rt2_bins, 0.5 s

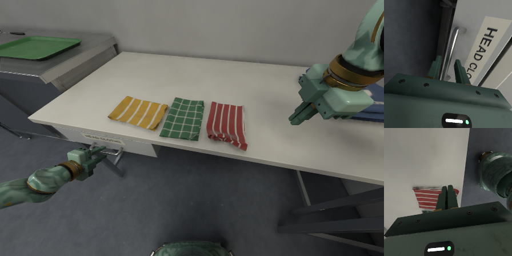R 460 -275 949, 13 1 -99, -99 -1 -13, 2. L 509 397 686, 82 -17 -55, 54 -12 84, 32. Base. Head 0 50. Camera 226 0 1192, 64 0 -77, 0 -100 0

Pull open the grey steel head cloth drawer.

0 128 128 128 128 128 128 241 137 126 122 128 126 128 180 128 128 128 128 128
